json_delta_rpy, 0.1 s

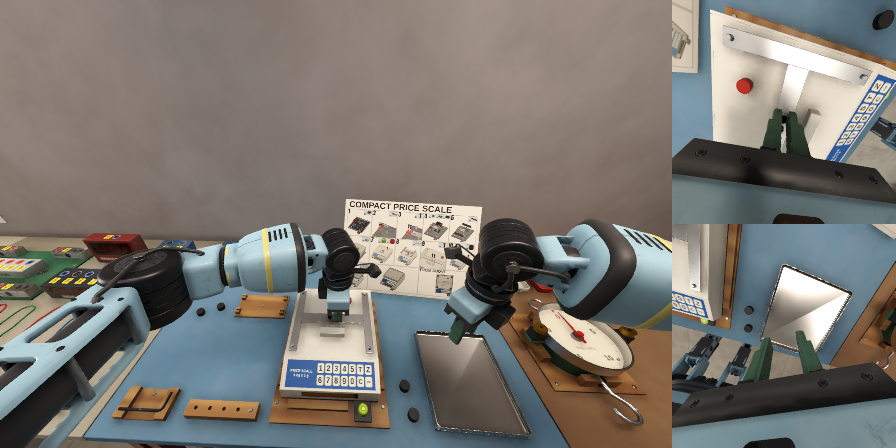R 379 -237 185, 1 0 -100, 51 -86 0, 33. L 467 9 100, 0 0 -100, -100 -3 0, 8. Base. Camera 116 3 602, 84 3 -55, 3 -100 0

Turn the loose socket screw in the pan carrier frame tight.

{"left": {"position": {"x": -1.0, "y": 0.4, "z": 0.0}, "rotation": {"roll": -0.1, "pitch": 0.0, "yaw": -10.4}, "grip": 0.05}}
